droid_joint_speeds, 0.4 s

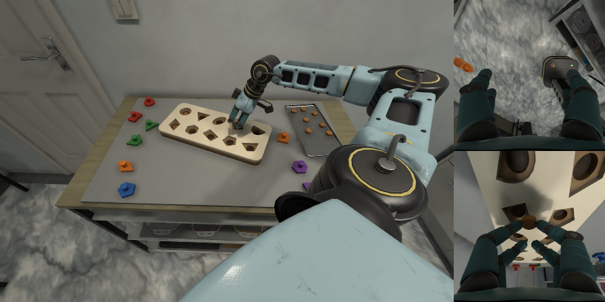R joints 88 91 -96 104 -84 62 69, 462 -427 89, 31 19 -93, -52 85 0, 20, tips 18 -18 131, 19 18 131, -19 11 129, -19 -11 129. L joints 150 86 -129 109 -80 109 -67, 382 421 247, 0 0 -100, 0 -100 0, 112, tips 19 66 131, 19 -66 131, -19 -66 131, -19 66 131. Torso joints 671. Base. Head -43 51. Camera 108 -52 546, 46 -43 -78, -68 -73 0

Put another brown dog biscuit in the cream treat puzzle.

[0.05, -0.85, -0.05, -0.48, -0.07, -0.04, 0.31, 0.96, 0.000, 0.000, 0.000, 0.000, 0.000, 0.000, 0.000, 0.000, 0.000, 0.000, 0.000, 0.000, 0.00, 0.01, 0.00, 0.01, 0.00, 0.00, 0.00, 0.00, 0.000, 0.000, 0.000, 0.000, 0.000, 0.000, 0.000, 0.000, 0.000, 0.000, 0.000, 0.000, 0.001, 0.000, 0.000, 0.000, 0.00, 0.00]
